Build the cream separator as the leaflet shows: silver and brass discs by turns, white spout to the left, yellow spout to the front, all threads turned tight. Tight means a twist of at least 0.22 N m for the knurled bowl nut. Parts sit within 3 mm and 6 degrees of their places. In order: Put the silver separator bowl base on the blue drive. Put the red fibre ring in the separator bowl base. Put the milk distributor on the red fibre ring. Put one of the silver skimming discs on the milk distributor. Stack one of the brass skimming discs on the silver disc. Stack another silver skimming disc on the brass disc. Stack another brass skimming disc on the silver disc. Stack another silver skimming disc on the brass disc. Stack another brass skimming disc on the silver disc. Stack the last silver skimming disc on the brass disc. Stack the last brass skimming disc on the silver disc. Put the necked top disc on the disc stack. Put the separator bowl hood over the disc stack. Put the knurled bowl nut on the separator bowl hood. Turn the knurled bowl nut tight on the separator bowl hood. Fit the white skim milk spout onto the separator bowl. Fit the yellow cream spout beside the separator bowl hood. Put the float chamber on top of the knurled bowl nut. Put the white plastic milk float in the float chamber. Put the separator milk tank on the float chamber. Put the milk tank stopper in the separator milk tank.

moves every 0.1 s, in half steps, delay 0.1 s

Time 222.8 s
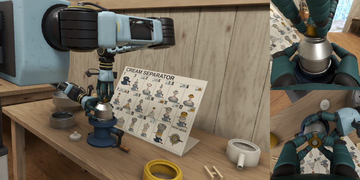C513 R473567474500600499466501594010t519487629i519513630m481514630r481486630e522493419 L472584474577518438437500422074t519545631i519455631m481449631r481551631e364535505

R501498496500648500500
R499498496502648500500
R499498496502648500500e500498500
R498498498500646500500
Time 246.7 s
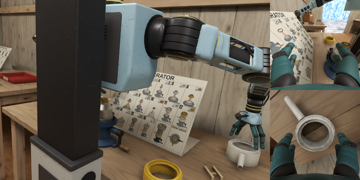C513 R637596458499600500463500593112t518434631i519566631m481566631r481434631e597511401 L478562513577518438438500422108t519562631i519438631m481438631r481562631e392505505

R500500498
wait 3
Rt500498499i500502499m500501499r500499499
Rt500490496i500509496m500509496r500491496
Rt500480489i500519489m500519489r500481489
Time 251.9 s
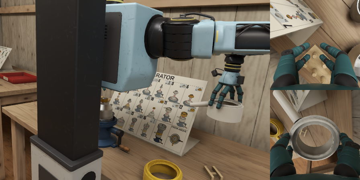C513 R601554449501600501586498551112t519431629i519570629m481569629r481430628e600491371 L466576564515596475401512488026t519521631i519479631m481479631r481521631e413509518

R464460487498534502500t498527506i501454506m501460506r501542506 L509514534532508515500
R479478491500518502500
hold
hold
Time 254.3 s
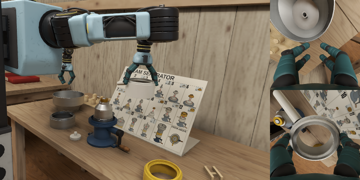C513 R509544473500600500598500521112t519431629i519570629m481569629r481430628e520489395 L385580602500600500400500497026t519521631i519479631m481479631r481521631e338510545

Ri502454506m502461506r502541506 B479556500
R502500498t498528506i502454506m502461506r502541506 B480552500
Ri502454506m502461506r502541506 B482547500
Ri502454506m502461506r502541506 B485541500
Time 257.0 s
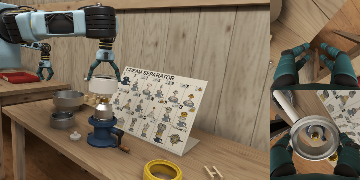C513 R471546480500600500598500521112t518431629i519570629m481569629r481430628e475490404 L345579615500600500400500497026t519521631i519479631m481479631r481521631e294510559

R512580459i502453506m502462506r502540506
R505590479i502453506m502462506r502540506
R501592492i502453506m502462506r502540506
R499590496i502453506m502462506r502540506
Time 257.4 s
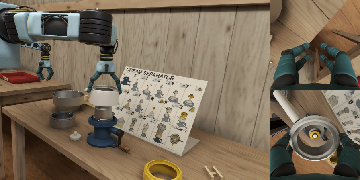C513 R473557474500600500598500521112t518431629i519570629m481569629r481430628e474495398 L345579615500600500400500497026t519521631i519479631m481479631r481521631e294510559

R498584498i502453506m502462506r502540506
R499566496i502453506m502462506r502540506
R498542498i502453506m502462506r502540506
R498522498i502453506m502462506r502540506
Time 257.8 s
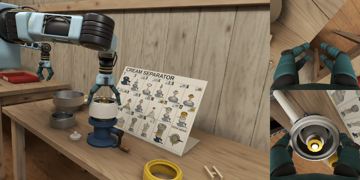C513 R473571474500600500598500521112t518431629i519570629m481569629r481430628e474498399 L345579615500600500400500497026t519521631i519479631m481479631r481521631e294510559

Ri502453506m502462506r502540506
Ri502453506m502462506r502540506
Ri502453506m502462506r502540506
Ri502453506m502462506r502540506
Ri502453506m502462506r502540506
Ri502453506m502462506r502539506
R498498500i502453506m502462506r502539506
R498502502i502453506m502462506r502539506
R498512502i502453506m502462506r502540507
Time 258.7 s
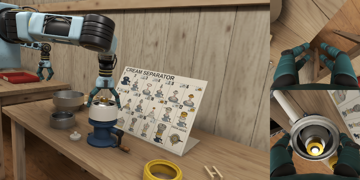C513 R473574474500600500598500521112t518431629i519570629m481569629r481430628e474498400 L345579615500600500400500497026t519521631i519479631m481479631r481521631e294510559

R498520500i502453506m502462506r502540507e504500511
R500520498i502453506m502462506r502540507e504498511
R500514498i502453506m502462506r502540507
Ri502453506m502462506r502539507
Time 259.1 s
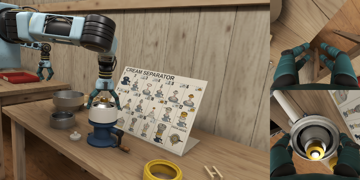C513 R473577474500600500598500521112t518431629i519570629m481569629r481430628e475498401 L345579615500600500400500497026t519521631i519479631m481479631r481521631e294510559

Ri502453506m502463506r502539507
Ri502453506m502463506r502539507
Ri502453506m502463506r502539507
Ri502453506m502463506r502539507
Rt498527506i502455506m502464506r502537507
Rt499513504i501479506m501483505r501517505
Rt500499500i500501500m500501500r500499500
Rt500498500i500502499m500502499r500497499
Rt500496498i500504497m500504497r500496497
Rt500488492i500510493m500511493r500489493
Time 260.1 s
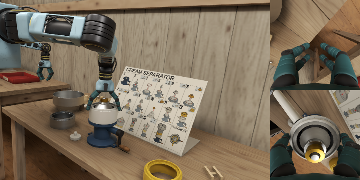C513 R473578474500600500598500521112t519429628i519572628m481571628r481428627e475498401 L345579615500600500400500497026t519521631i519479631m481479631r481521631e294510559

Rt500488492i500511492m500513492r500488492
Rt500494496i500506496m500507496r500494496
Ri500499500m500499500r500501500
R498488498t500503502i500497502m500497502
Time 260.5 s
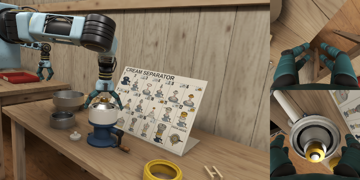C513 R473578474500600500598500521112t519418621i519581622m481581622r481419622e475498401 L345579615500600500400500497026t519521631i519479631m481479631r481521631e294510559

R498468498
R498440498r500501501
R500416498
R510410485500494500500
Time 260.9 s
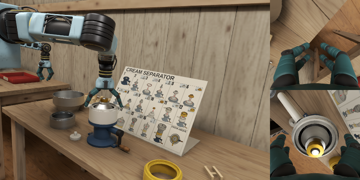C513 R473574474500600500598500521112t519421623i519579623m481579623r481421622e474497400 L345579615500600500400500497026t519521631i519479631m481479631r481521631e294510559

R529418466500486500500
R554448437498476502500
R578484410498468502500
R594518392498462500500
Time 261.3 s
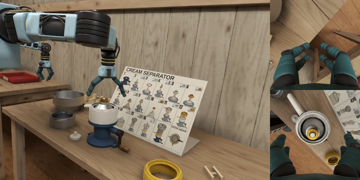C513 R477561470500600501596500527112t519421623i519579623m481579623r481421623e472496393 L345580615500600500400500497026t519521631i519479631m481479631r481521631e294510559

R602538383498460500500
R604548382498458500500
R604552382498458498500
R602556381498460498500
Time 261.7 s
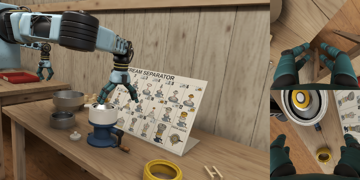C513 R492565453499600501588501547112t519421623i519579623m481579623r481421623e465499382 L345579615500600500400500497026t519521631i519479631m481479631r481521631e294510559

R602558381500460498500
R600560383500460498500
R600564383498458498500
R600566383498458498500
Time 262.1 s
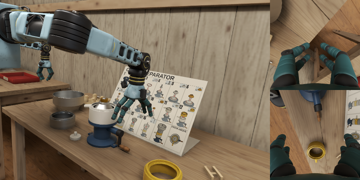C513 R509574435499600501575500566112t519421623i519579623m481579623r481421623e462500377 L345579615500600500400500497026t519521631i519479631m481479631r481521631e294510559

R600570385498458498500
R595572390498460498500
R590576396499462496500
R575574412499466496500
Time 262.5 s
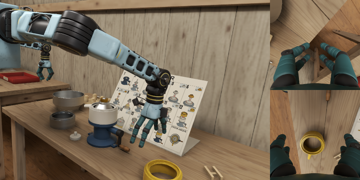C513 R525586417498600501558501582112t519421623i519579623m481579623r481421623e465500382 L345579615500600500400500497026t519521631i519479631m481479631r481521631e294510559

R558566434499472494500
R537550457499480494500
R520534477499488496500
hold
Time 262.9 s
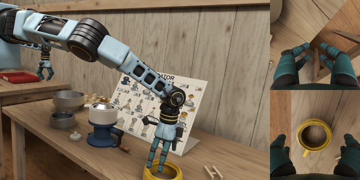C513 R535596406498600501544500590112t519421623i519579623m481579623r481421623e471504391 L345579615500600500400500497026t519521631i519479631m481479631r481521631e294510559

R503508496498496498500
hold
hold
hold
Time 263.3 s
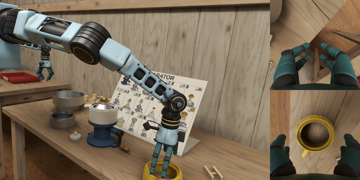C513 R537599404499600500540500592112t519421623i519579623m481579623r481421623e471505394 L345579615500600500400500497026t519521631i519479631m481479631r481521631e294510559

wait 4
R496498499
R496496501
hold
hold
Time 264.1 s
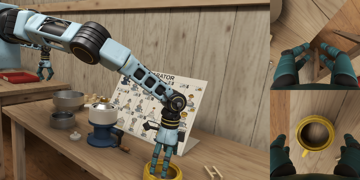C513 R537599404500600500540500592112t519421623i519579623m481579623r481421623e471505393 L345579615500600500400500497026t519521631i519479631m481479631r481521631e294510559

hold
R498502500
R496514497500502500500
R496528497
R496542497
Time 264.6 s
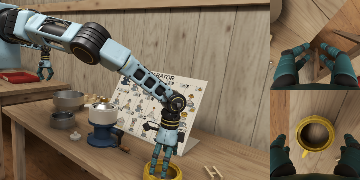C513 R536600404500600500541500591112t519421623i519579623m481579623r481421623e471505394 L345579615500600500400500497026t519521631i519479631m481479631r481521631e294510559

R496548499
R496540499
R498526500500500498500
hold
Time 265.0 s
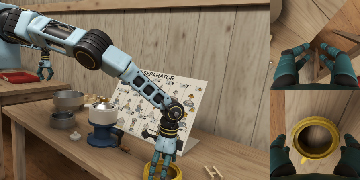C513 R536608404499600500541500591112t519421623i519579623m481579623r481421623e473510398 L345579615500600500400500497026t519521631i519479631m481479631r481521631e294510559

hold
hold
hold
Rt500512507i500489507m500487507r500512507
R498498500500498500500t500512508m500487508
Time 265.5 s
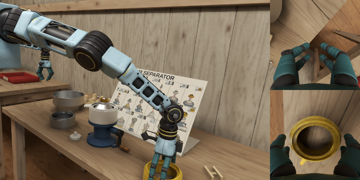C513 R536609404500600500541500591112t519421623i519579623m481579623r481421623e473511399 L345579615500600500400500497026t519521631i519479631m481479631r481521631e294510559

Rt500512507i500489507m500488507r500511507
Rt500500499i500499501m500499501r500501501
Rt500509502i500484505m500483505r500515505
Rt500520505i500467507m500466507r500532507
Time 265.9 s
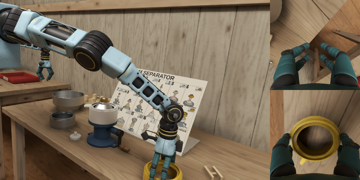C513 R536608404500600500540500591112t519430629i519572628m481572628r481429628e473511399 L345579615500600500400500497026t519521631i519479631m481479631r481521631e294510559

Rt500527506i500457506m500456506r500543506
Ri500459506
Ri500461506m500459506r500541506
R498498498t499524506i500463506m500461506r500538506
R496480499500502500500t499523506i500464506m500462506r500537506
R494458501500508500500m500463506r500536506
R484424516500520500500i500465506
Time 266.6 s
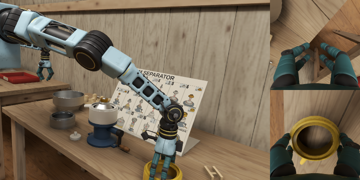C513 R536608404500600500540500591112t519432629i519569629m481569629r481430628e473510398 L345579615500600500400500497026t519521631i519479631m481479631r481521631e294510559

R467400532500534500500
R445384557500544500500
R428378576500552500500
R418380593500556500500i500463506m500461506r500537506
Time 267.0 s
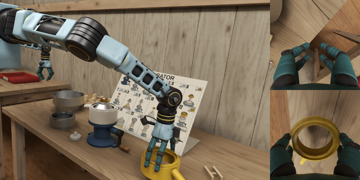C513 R532594408500600500554501584112t519432629i519569629m481569629r481431628e468502387 L345579615500600500400500497026t519521631i519479631m481479631r481521631e294510559

R411386600500558500500
R404394605500560500500t500524506m500460506r500538506
R400400607500560500500e484502482 Le502498500
R397404610502558500500
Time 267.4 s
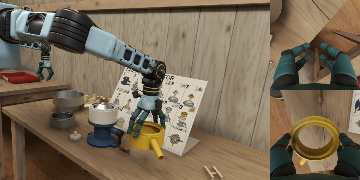C513 R518576424500600500578500563112t519432629i519569629m481569629r481430628e461499377 L345579615500600500400500497026t519521631i519479631m481479631r481521631e294510559

R395408612502558502500
R395412614502558502500
R393414614500558502500
R390420617500558502500
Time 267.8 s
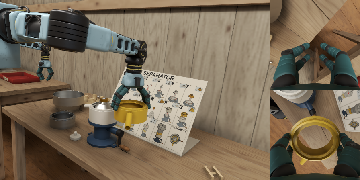C513 R502561442501600500594499534112t519432629i519569629m481569629r481430628e461499377 L345579615500600500400500497026t519521631i519479631m481479631r481521631e294510559

R390426619500558502500
R385442621502558502500
R390464615502556502500e549478592
R410508592502548502500e537482580
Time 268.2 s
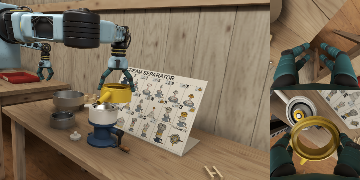C513 R485549461501600500600499501112t519432629i519569629m481569629r481430628e468497386 L345579615500600500400500497026t519521631i519479631m481479631r481521631e294510559

R438548562500536502500e528492559
R465574531500522502500t499525506e517506539
R484576512
R492558503
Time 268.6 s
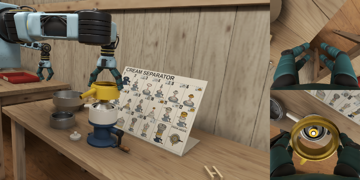C513 R474552473501600499598499480112t519432629i519569629m481569629r481430628e473495397 L345580615500600500400500497026t519521631i519479631m481479631r481521631e294510559

R496536499
hold
hold
hold
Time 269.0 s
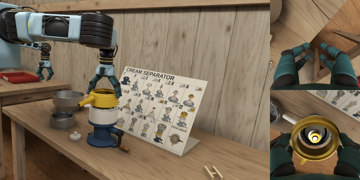C513 R473561474500600499597500477112t519432629i519569629m481569629r481431628e474497399 L345579615500600500400500497026t519521631i519479631m481479631r481521631e294510559

hold
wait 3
R499500496
hold
hold
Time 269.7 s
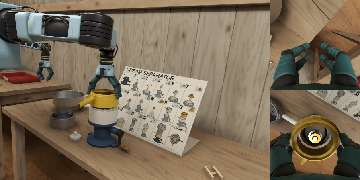C513 R473562474500600500597500477112t519432629i519569629m481569629r481431628e474497398 L345579615500600500400500497026t519521631i519479631m481479631r481521631e294510559

hold
R500498500
R500502500
R500512500
R500522498
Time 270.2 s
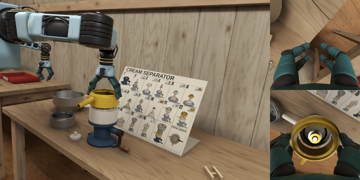C513 R473562474500600500597500477112t519432629i519569629m481569629r481431628e474497398 L345579615500600500400500497026t519521631i519479631m481479631r481521631e294510559

R498522498
R498516498
hold
hold
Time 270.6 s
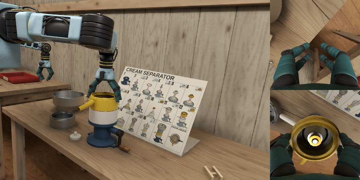C513 R473565474500600499597500477112t519432629i519569629m481569629r481431628e474498399 L345579615500600500400500497026t519521631i519479631m481479631r481521631e294510559

hold
R500500498t499513504i500482505m501480505r500519505
Rt500499500i500499500m500499500r500499500
Rt500498500i500502499m500502499r500498499
Rt500496499i500504497m500504497r500496497
Rt500487492i500511493m500511493r500489493
Ri500513492m500512492r500487491
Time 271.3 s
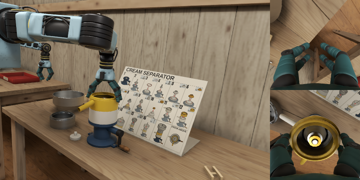C513 R473566474500600500597500477112t519428628i519572627m481572627r481428627e474498399 L345579615500600500400500497026t519521631i519479631m481479631r481521631e294510559

Rt500493495i500507496m500507496r500492495
Rt500501500i500500501m500500501r500499500
R498486498i500497502m500498502r500503502
R498466498
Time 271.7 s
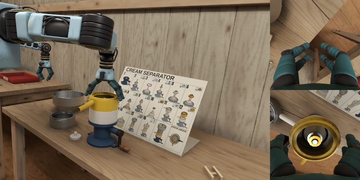C513 R473566474500600500597500477112t519418621i519582621m481582621r481418621e474498399 L345579615500600500400500497026t519521631i519479631m481479631r481521631e294510559

R489438504t500501501
R472416514500498500500
R441418534
R403446557500496500500
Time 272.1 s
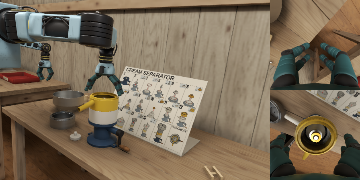C513 R472560475500600500597500477112t519421623i519579623m481580623r481421623e474496399 L345579615500600500400500497026t519521631i519479631m481479631r481521631e294510559

R376482573e523478606
R361512581500496502500
R357534582500496502500
R357550580502496502500
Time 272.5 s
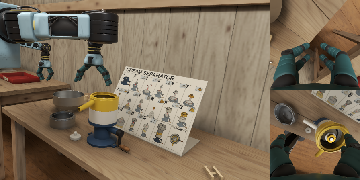C513 R457552484501600500598499479112t519421623i519579623m481580623r481421623e477493413 L345579615500600500400500497026t519521631i519479631m481479631r481521631e294510559

R361566579502496502500e486518654
R368580576502496502500e472528652
R379598567502496502500
R392616559504496503500
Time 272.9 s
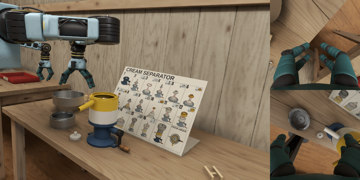C513 R435560498501600499598499481112t519421623i519579623m481580623r481421623e476495438 L345580615500600500400500497026t519521631i519479631m481479631r481521631e294510559

R410632548504496503500
R432644535504496501500
R454638524504496501500e456572554
R472618512504496501500e467558532
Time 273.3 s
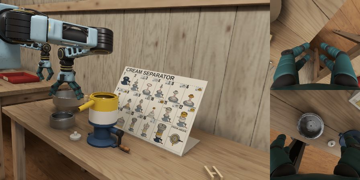C513 R417582508500600498599499483112t519421623i519579623m481580623r481421623e468505456 L345580615500600500400500497026t519521631i519479631m481479631r481521631e294510559

R485588504
R494556499
hold
hold
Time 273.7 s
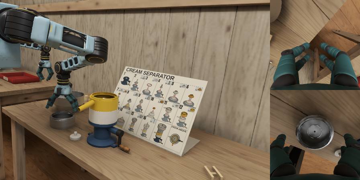C513 R413598510500600499599500485112t519421623i519579623m481580623r481421623e463514461 L345580615500600500400500497026t519521631i519479631m481479631r481521631e294510559

hold
hold
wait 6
R503500496
hold
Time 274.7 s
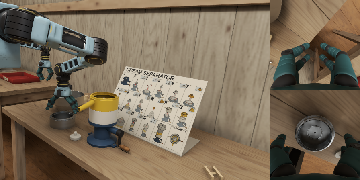C513 R413599510500600500599500485112t519421623i519579623m481580623r481421623e463514461 L345580615500600500400500497026t519521631i519479631m481479631r481521631e294510559

hold
hold
hold
R498514498
R498528500
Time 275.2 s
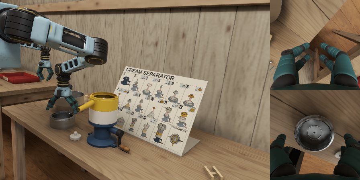C513 R413599510500600500599500485112t519421623i519579623m481580623r481421623e464514460 L345580615500600500400500497026t519521631i519479631m481479631r481521631e294510559

R498544500
R500548498
R501540496
R500526498
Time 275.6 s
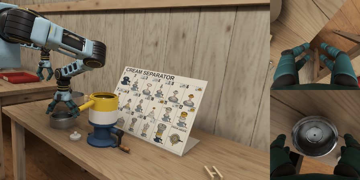C513 R413605510500600499599500485112t519421623i519579623m481580623r481421623e462518461 L345580615500600500400500497026t519521631i519479631m481479631r481521631e294510559

hold
R500504498
hold
hold
R500500498500498500500t500512507i500488507m500486508r500511507
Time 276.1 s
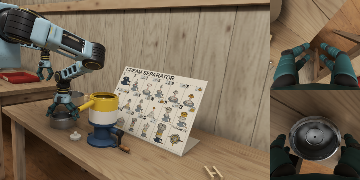C513 R413609510500600500599500485112t519421623i519579623m481580623r481421623e461520461 L345580615500600500400500497026t519521631i519479631m481479631r481521631e294510559

R500500498500496500500t500512508
Rt500512507i500489507m500487507r500511507
Rt500501500i500501500m500499500r500499500
Rt500510503i500486505m500485505r500514505
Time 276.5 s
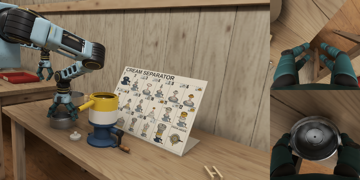C513 R413608510500600500599500486112t519429629i519572628m481571628r481427628e461519461 L345579615500600500400500497026t519521631i519479631m481479631r481521631e294510559

Rt500520505i500468507m500467507r500531507
Rt500530507i500455507m500453507r500545507
Rm500454506
Rt499528506
R500498498
R501482496500502500500
R501458496e510474499
